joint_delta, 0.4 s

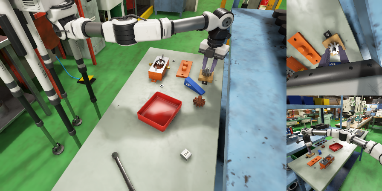R joints 22 98 -94 49 -82 93 -40, 917 30 55, -1 0 -100, 92 -40 -1, 28. Torso joints 582. Base. Camera 820 -701 536, -21 69 -69, 96 26 -4

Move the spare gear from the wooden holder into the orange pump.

R502496498503498495501472 B500500500
